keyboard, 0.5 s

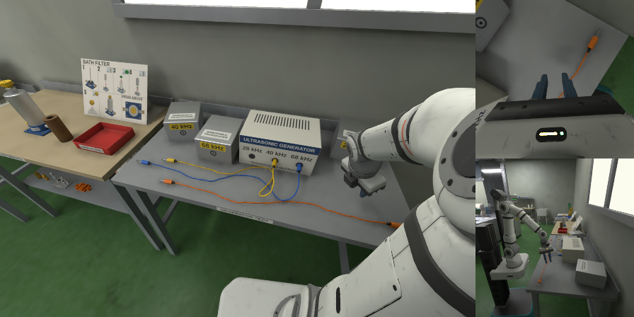R 384 481 368, 39 91 14, 31 1 -95, 28. Base. Camera 576, 0 69 73, 100 0 0

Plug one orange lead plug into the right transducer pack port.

> d78 f23 s52 e26 l1
